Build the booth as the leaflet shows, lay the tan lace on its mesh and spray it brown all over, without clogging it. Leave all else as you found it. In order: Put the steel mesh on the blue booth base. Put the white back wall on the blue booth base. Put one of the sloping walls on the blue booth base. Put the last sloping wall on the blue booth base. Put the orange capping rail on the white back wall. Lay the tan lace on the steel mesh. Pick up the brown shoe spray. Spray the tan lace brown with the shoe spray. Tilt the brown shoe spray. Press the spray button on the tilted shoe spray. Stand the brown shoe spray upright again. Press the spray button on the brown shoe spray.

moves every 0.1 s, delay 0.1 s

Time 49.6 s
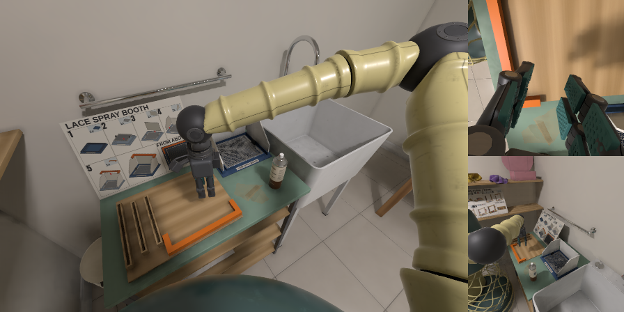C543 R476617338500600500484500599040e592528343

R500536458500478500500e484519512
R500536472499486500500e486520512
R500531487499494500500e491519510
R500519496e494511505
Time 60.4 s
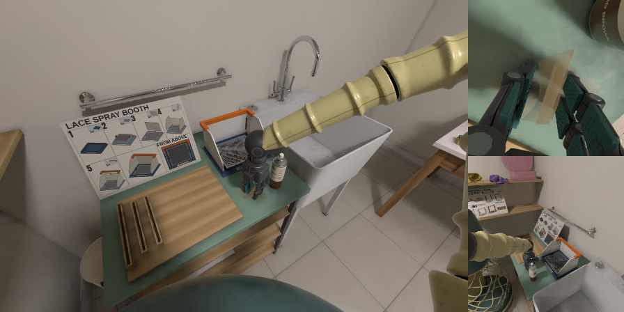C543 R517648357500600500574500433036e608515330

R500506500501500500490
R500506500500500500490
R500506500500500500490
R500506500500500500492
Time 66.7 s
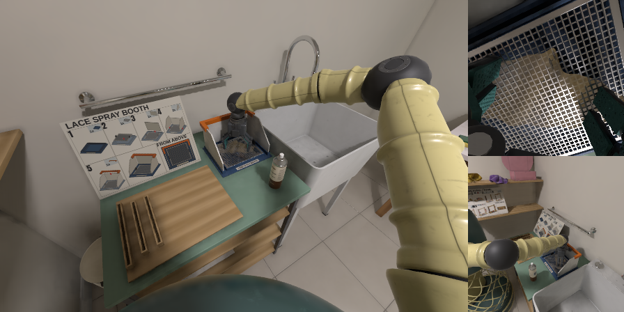C543 R502645421500600500598500483102e587540349

R512453478500483500500e525475483
R518458469500475500500e534477479
R522466462499469499500e539482477
R524471459499467499500e541486476
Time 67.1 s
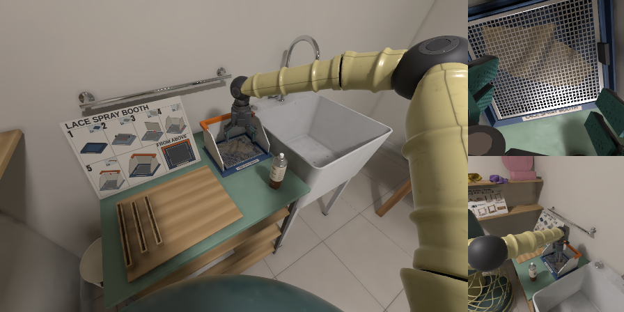C543 R507627413500600501600500506106e598531342

R525473459499466500500e541490475
R525473459499466500500e540493474
R526474460499466499500e538495474
R527473461499466499500e538496472
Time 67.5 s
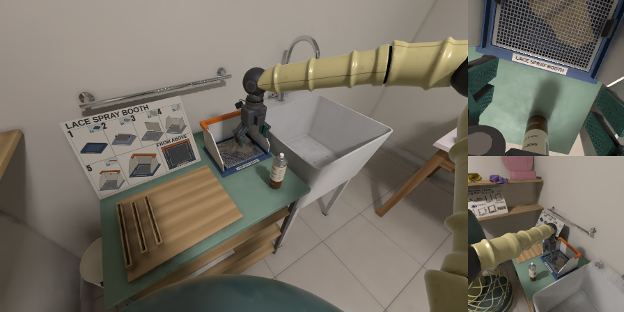C543 R518614395499600501584500554106e616525331

R527473461499467499500e536498472
R528473463499466499500e536500471
R528476464498466499500e534502471
R526484468498466499500e531507474
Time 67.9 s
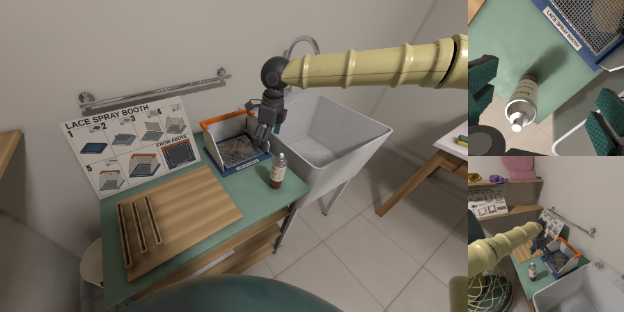C543 R530602378500600502546499589106e633524318

R523495473499468499500e527511479
R516510482499474499500e519514489
R510520491498482500500
R504516497499491500500
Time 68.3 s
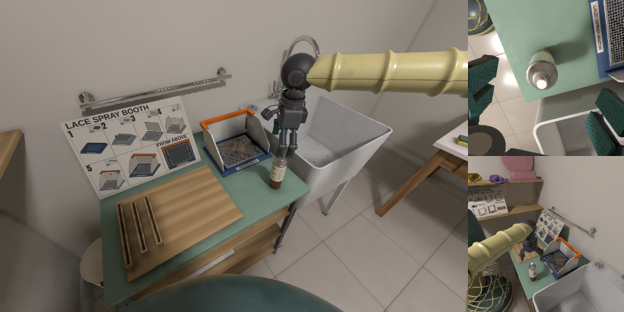C543 R539600367500600501501499600106e644529309

hold
hold
hold
R500513501499500500479
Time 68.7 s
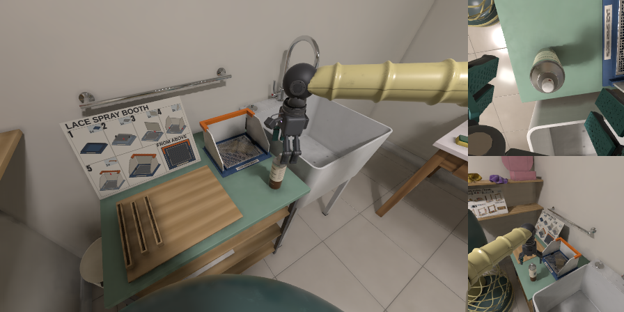C543 R541604366500600501493499600106e646531309

R500525502
R500529501e499512507
R500528500e501513506
R500528500501501500500e501513506
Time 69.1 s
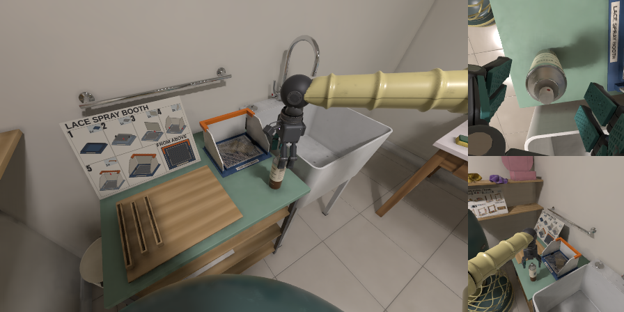C543 R541612366500600499493501600085e646534311

R500528500e500512506
R499527500e499512506
R499523500e499510505
R500514499
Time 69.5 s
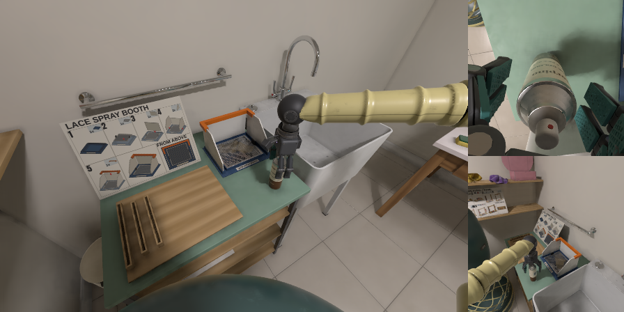C543 R541625366500600500494500600085e646540314

hold
hold
R499499500500500500460
R499500500500500500460
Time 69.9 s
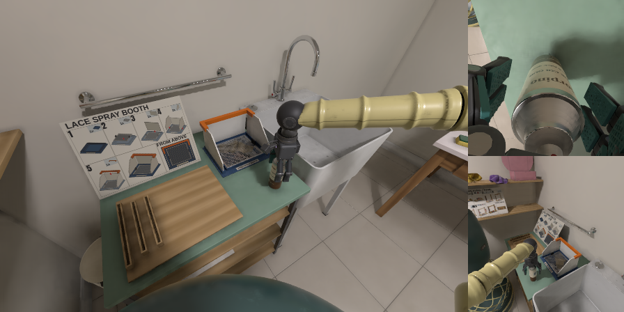C543 R541628366500600500494500600085e646541314

R500500500500500500460
R500499500500500500460
R500499500500500500460
R499500500500500500490
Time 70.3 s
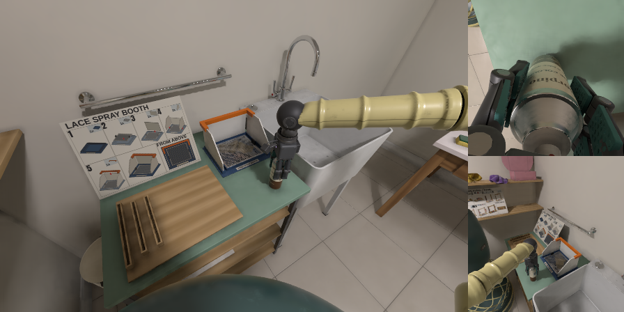C543 R541628366500600500494500600050e646541314

R500499500500500500490
R500499500500500500490
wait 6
R499499500
hold
hold
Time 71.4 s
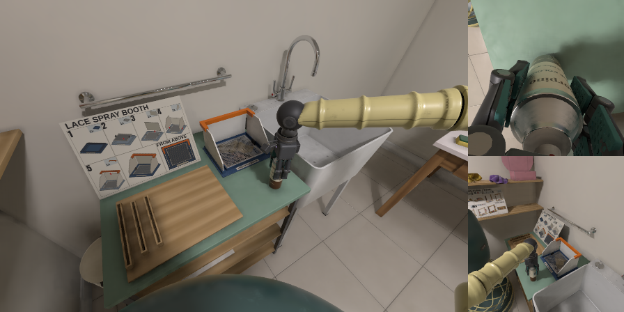C543 R541628366500600500494500600050e645541314

hold
R499491501499503499500
R497484503498508498500
R495486507497514497500e488490508
R493492509495519495500e483492514
